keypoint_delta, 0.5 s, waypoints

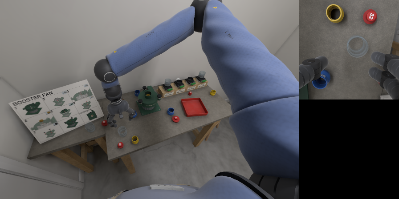R -169 595 382, 0 100 0, -94 0 -35, 73, tips 0 -48 176, 15 47 178, -15 47 178. Base. Camera 1535, 0 73 69, 100 0 0

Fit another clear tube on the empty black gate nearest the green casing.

R486552482503500503495500497t500500500i500499500m500499500 B500501500
